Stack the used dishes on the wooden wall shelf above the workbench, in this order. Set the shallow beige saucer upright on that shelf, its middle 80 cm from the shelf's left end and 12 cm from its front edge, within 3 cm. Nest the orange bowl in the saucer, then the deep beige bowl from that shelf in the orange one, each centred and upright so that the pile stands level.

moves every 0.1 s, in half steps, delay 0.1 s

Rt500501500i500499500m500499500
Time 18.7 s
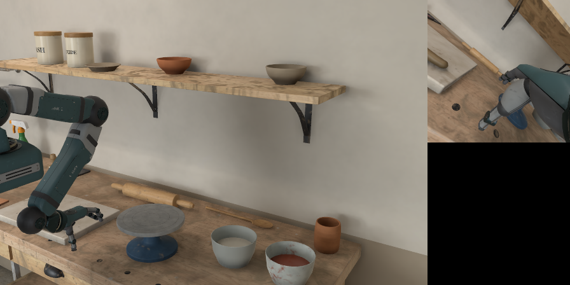C516 R397670572522588542550453573096t515488623i521606624m504606625e407573580

R505496509t500512501i500488501m500488500
R509488522501498498500t500511501i500487501
R516478544504496497500t500514501i500487501m500488500
R523468562504494496500t500513500i500488500m500488500
R526456578506494496500t500512500i500489500m500488500
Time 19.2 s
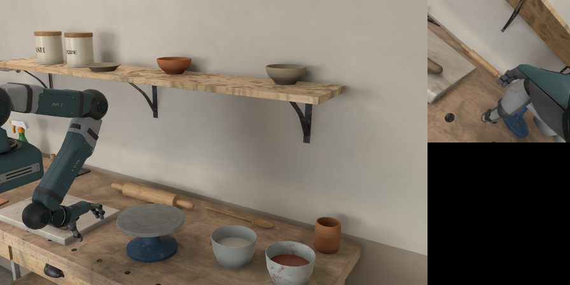C516 R399667578522587544548451573075t515502625i521591626m504593625e407569582

R526446587506492496500t500512500i500490500m500488500
R522436591506492496500t500511500i500489500m500488500
R520430590507492495500t500510500i500488500m500488500
R517426587507492495500t500509500i500488500m500488500
R514424585507492495500t500509500i500494500m500495500
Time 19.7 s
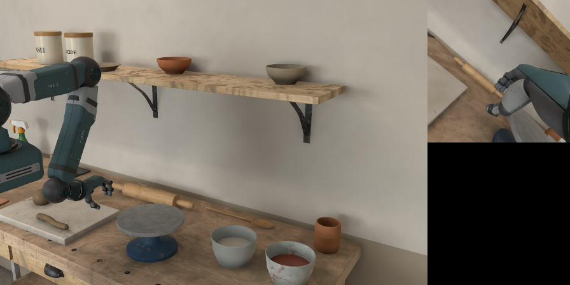C516 R405651601523584550541445573039t515519624i521572626m504574625e403545585

R508420580509492495500t500503500i500496500m500495500
R504414578509492495500t500503500m500497500
R500410573509492495500t500503499i500496499m500498499
R498408568506492496500t501512497i500491497m500496498
R493406564506492496500t500504499i500497499m500498499
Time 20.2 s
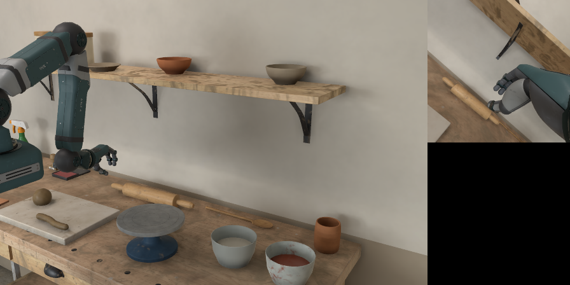C516 R407630621522579557533439572025t515526624i521565625m504567625e395520581

R489402559509492495500t501508498i500496499m500497499
R487400554509492495500t501510497i500494498m500496499
R482398549508492497500t499495501i500505501m500502501
R481396544508492497500i500507502
R476394539508492497500
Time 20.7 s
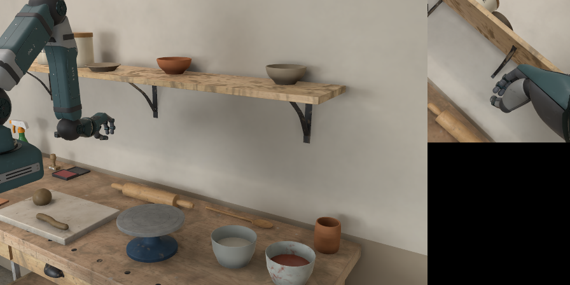C516 R404604636521575563527434570014t516534622i521561624m504564624e385498570

R474394534509492495500
R472392529509492495500t500499501
R471392523508492497500
R467390517508492497500
R464390509508492497500
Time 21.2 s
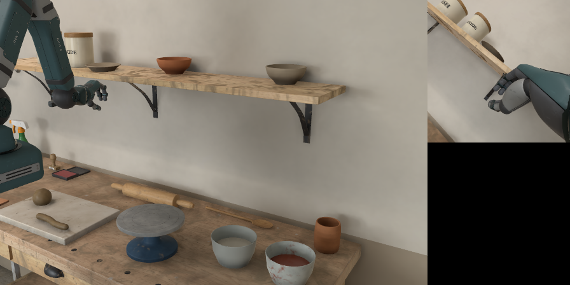C516 R397576644518570569520428567024t515527624i521566625m504567625e376482552

R463390502508492497500
R462392504508492497500
R464394509508492497500
R471406532508492497500
R480420564508494497500
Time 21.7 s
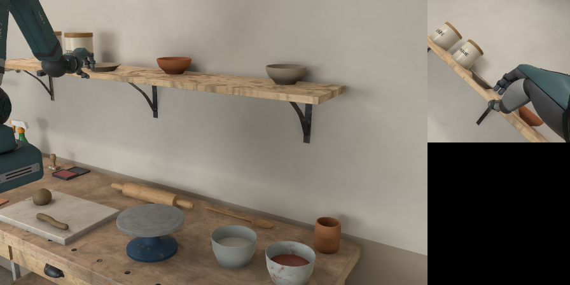C516 R388548646515564575513423563024t515527625i521566625m504567625e368472531

R494448584505496498500
R503478589
R508496573
R507502553
R506502529
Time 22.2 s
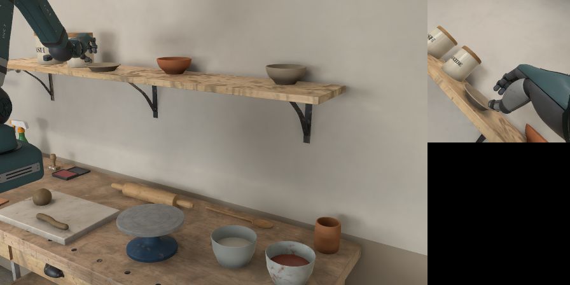C516 R387539665514562577511422561024t515527625i521566625m504567625e368474537

hold
hold
R501502498500500500500
R500502500
hold
R499504502
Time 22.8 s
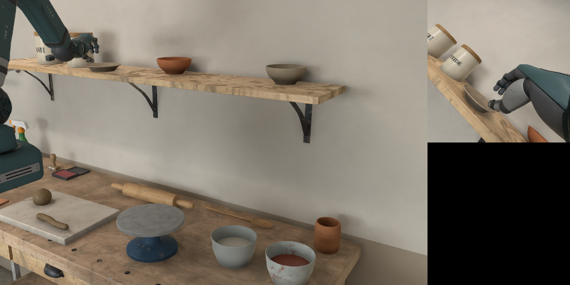C516 R388539668514562577511421561024t515527625i521566625m504567625e369475540

R500516504
R500528509
R500538518
R502540523
R502532528
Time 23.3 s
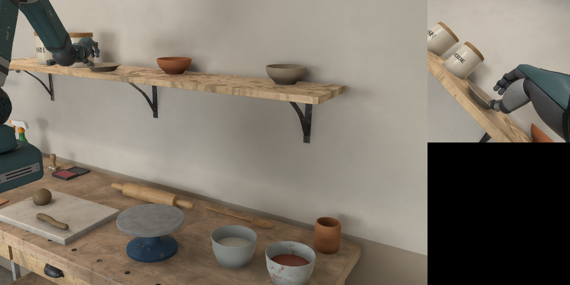C516 R387544670513562577511421561024t515527625i521566625m504567625e370477545

R504518529
R506508529
R506504525500500500500t500506500i500495500m500496500
R502502514
R501502503i500495500m500496500
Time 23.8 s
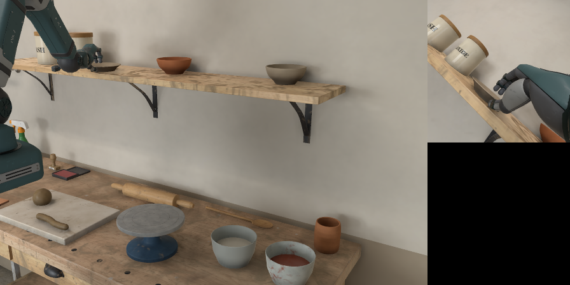C516 R388549677513562577511421561022t515528625i521566626m504566625e371481552

R500504496t500499500i500494500m500495500
R500504496i500495500
R499504497i500494500m500495500
R499502497i500494500m500495500
Ri500494500m500495500
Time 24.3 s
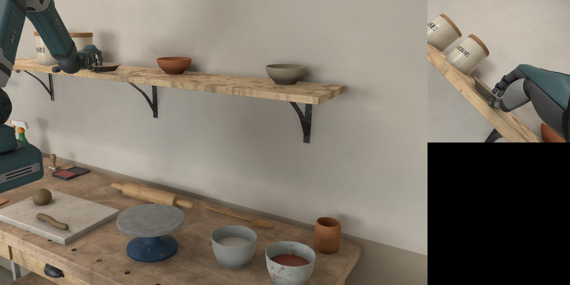C516 R388550677513562577511421561013t515530625i521557626m504559625e371481553

Ri500497500m500495500
R501502498i500499499m500497500
Rt501508498i499493497m500499499
Rt502516495i499488495m500497497
R500502500t503523492i498483493m500494496
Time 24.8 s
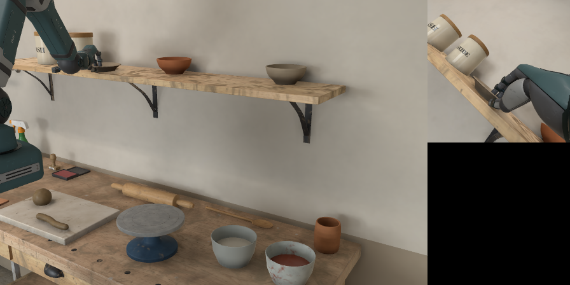C516 R388550677513562578511421561008t515531624i521554626m504554626e371481553

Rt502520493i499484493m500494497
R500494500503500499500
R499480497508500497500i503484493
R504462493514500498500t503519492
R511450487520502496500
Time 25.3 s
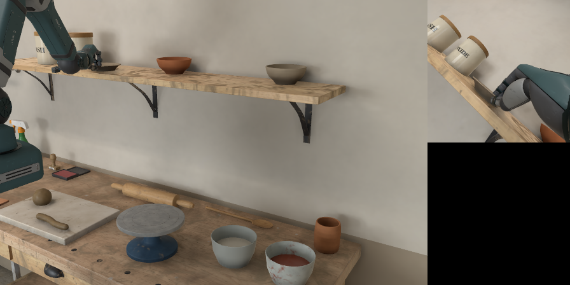C516 R388549677514560579510420559000t514536623i517551625m504553624e371481553

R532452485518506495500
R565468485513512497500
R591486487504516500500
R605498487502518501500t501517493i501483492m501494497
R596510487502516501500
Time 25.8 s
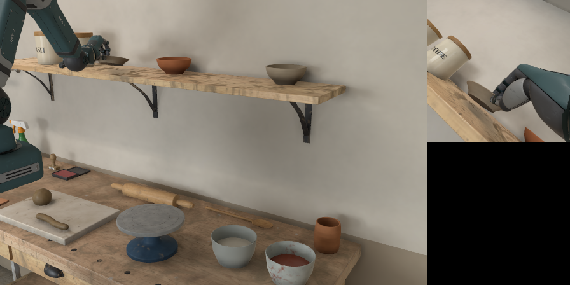C516 R400540674521550584512414549000t515538623i518552625m504553625e373480550

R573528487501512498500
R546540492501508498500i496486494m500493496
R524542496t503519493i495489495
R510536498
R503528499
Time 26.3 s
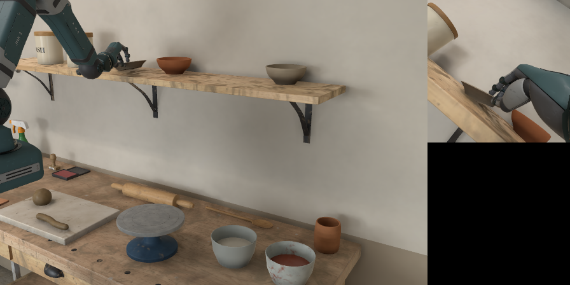C516 R416547671528550582517413547000t513536623i526547624m504554625e379483554

R500520500t503511496i498494497m501496498
R501508503t500501500i501497499m500501501
R503504504t500497500i502499499m500503501
R502500505t499495500i502502499m500505500
R502498505t500490500i502511499m500512500
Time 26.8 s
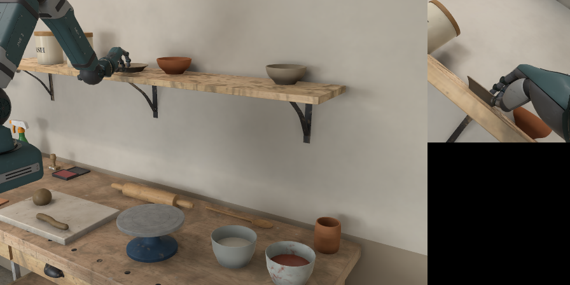C516 R416550671529550582517413547002t514535623i526551625m504554625e380485556

Rt501489501i499517500
R500498500500500500500t501495501i497514500
Rt501500501i497506501
Rt501501501i497501501
R498498495i497500501
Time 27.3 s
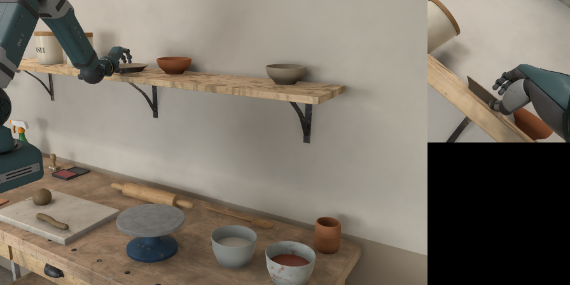C516 R417550672529550582517413547025t514527624i524567625m504566625e380485556

R494496481497500501500t501500501
R492492467495500502500t501500500
R493486452492502503500
R510480447489504504500
R542474456488510505500
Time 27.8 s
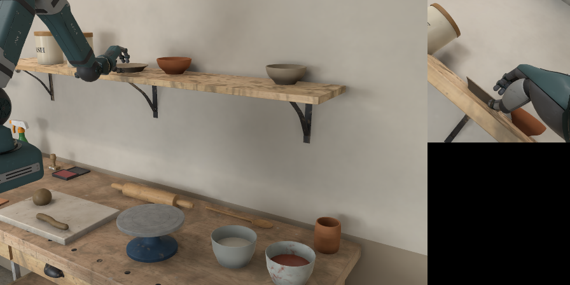C516 R415548666529553580518415550024t515528624i521567626m504566625e378481551

R572472467486514506500
R588468474486516506500
R595466475486518506500
R593466474488518507500
R588470474488516505500
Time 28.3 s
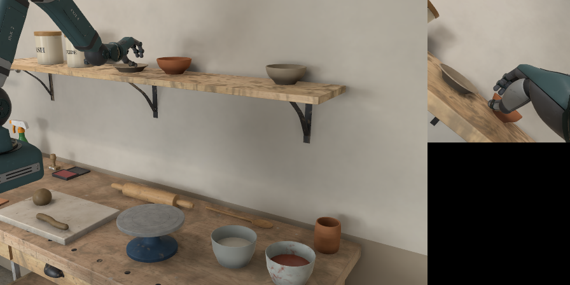C516 R432541657534563570528423557024t515528624i521567626m504566625e379476540

R578474478489514504500
R563478482491510505500
R545484486494508504500
R527490491
R513496495
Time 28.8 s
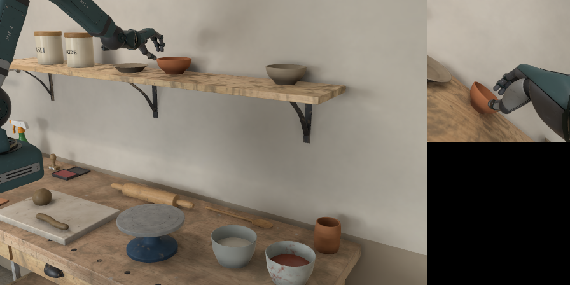C516 R450535652538570560538429559024t515528624i521567626m504566625e381475537

hold
R503500499500500500500
hold
R502504501
R505516509
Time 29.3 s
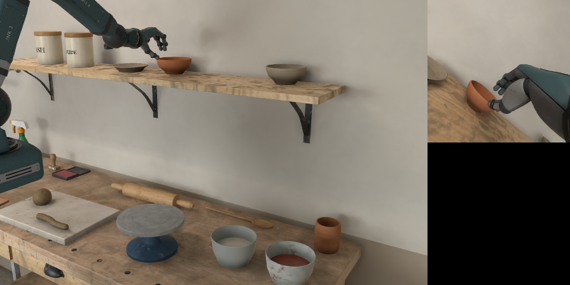C516 R451535652539571559538429559024t515528624i521567626m504566625e381475537

R510526516
R512534521
R513534520t500505500i500494500m500495500
R510530516
R507520512i500493499
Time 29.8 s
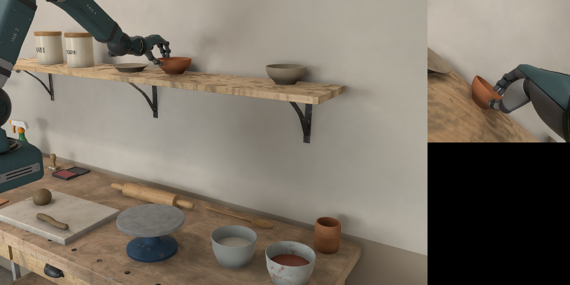C516 R454542656538571559538429559019t516530624i521564626m504564625e384478542

R504510506t500504500i500493499m500495500
Rt499504500i500494500m500495500
Rt499504500m500495500
R500500500t500504500i500495500m500495500
Rt500504500i500494500m500495500
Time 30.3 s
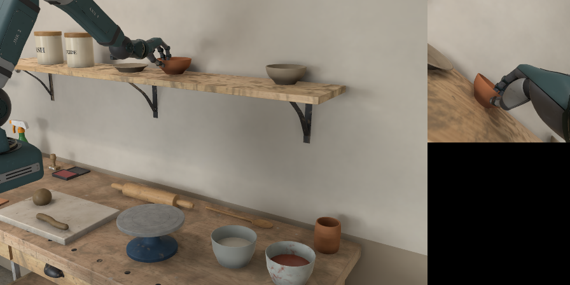C516 R454544657538571559538429559006t515536624i521556626m504557625e386480544

Rt500502499i499497499m500499499
Rt501510497i499493497m500498498
Rt502518493i499489494m501496497
Rt503522491i499490494m501495497
Rt504523491i499491495m500493497
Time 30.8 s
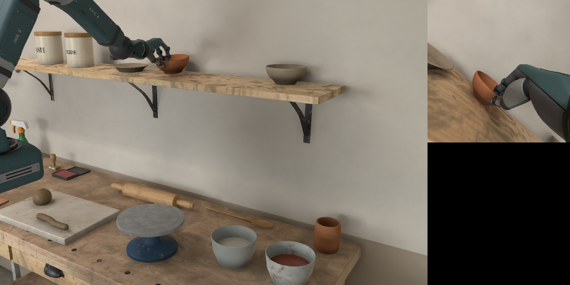C516 R454544657538571559538429560001t514537624i521550625m504556625e386480544

Rt503520493i499489496m500491497
Ri499487495
hold
hold
R496484498
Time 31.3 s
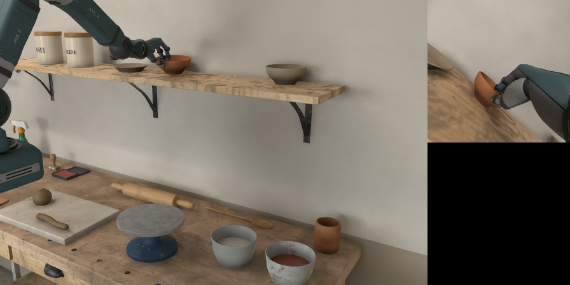C516 R454544657538571559538429560001t515538624i521552626m504555625e386480544

R489468499500498500500
R478450500
R464444505500494500500
R445450517502490501500
R426466528503486499500
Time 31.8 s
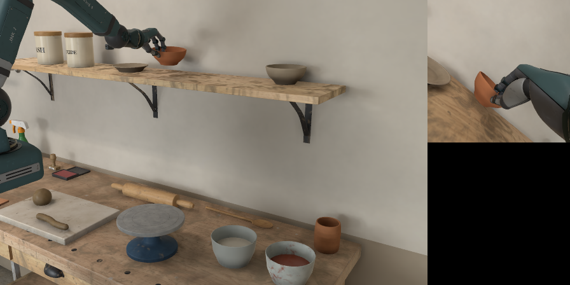C516 R449535658536571560537430561001t515538624i521552626m504555625e383477540

R413482537501484498500
R405494540500482500500
R404498542500482500500
R405500538502482501500
R416502534502484501500
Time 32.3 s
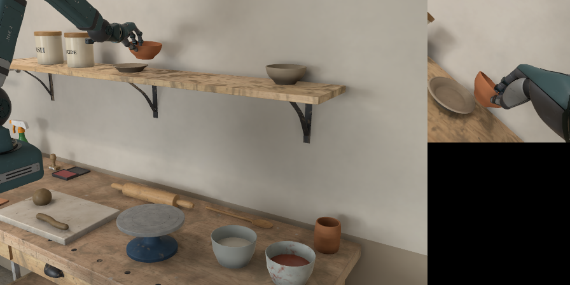C516 R426531667528571565527429565001t515538624i521552626m504555625e377476540

R430508528500486500500
R454516520
R478522509
R492516503502498501500
hold
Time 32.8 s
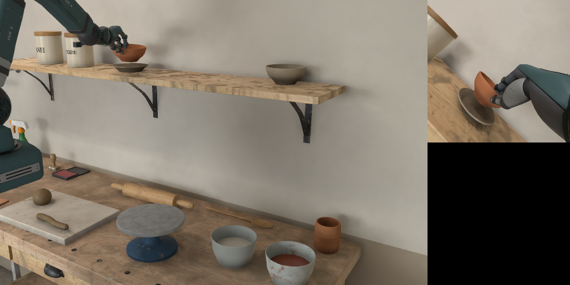C516 R414535673522571567522430567001t515538624i521552626m504555625e375477543

hold
hold
R502502501497500496500
R502508501494498495500
R503512499490498493500
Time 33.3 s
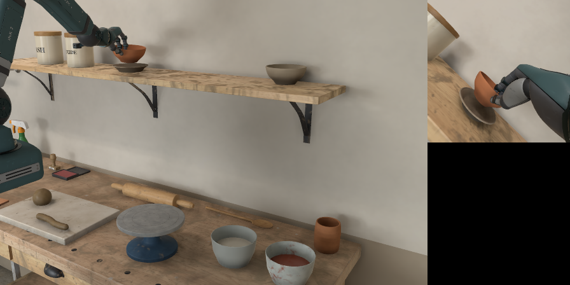C516 R414536673523571566521430568001t515538624i521552626m504555625e375477543

R503514499488498492500
R503516499489498495500
R502518501493498496500
R502520501i499488495m501491496
R500520500t502515495i499491496m500494496
